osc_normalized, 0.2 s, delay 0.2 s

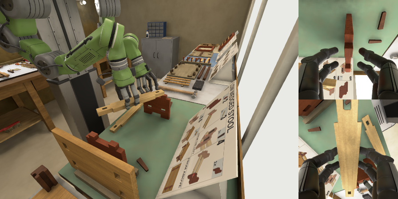R 396 -119 193, 5 9 -99, -85 52 0, 37, tips 19 -26 146, 18 27 146, -18 27 146, -18 -26 146. L 400 69 154, 42 -1 -91, 2 100 0, 44, tips 19 30 146, 18 -30 146, -18 -30 146, -18 30 147. Base. Camera 699 -485 485, -42 74 -52, 88 47 -4

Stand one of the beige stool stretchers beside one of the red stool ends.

[0.000, 0.000, 0.000, 0.000, 0.000, 0.000, 0.65, 0.000, 0.000, 0.000, 0.000, 0.000, 0.000, 0.000, 0.000, 0.000, 0.000, 0.000, 0.000, 0.060, -0.002, -0.134, 0.000, 0.000, 0.000, 0.41, 0.000, 0.011, 0.000, 0.000, -0.009, -0.001, 0.000, -0.010, 0.000, 0.000, 0.010, 0.000, 0.000, 0.000, 0.000]
